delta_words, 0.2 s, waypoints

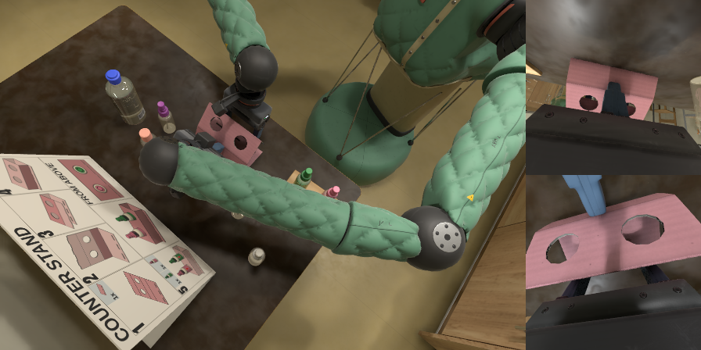R 8 717 395, -13 98 -16, -78 0 62, 80. L -45 687 328, 40 76 51, -78 0 62, 0. Camera 731, 9 93 36, 100 -9 0

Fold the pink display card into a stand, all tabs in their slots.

R left 1 down 5 tipaway 0 open 1 L left 8 up 1 near 10 tipaway 0
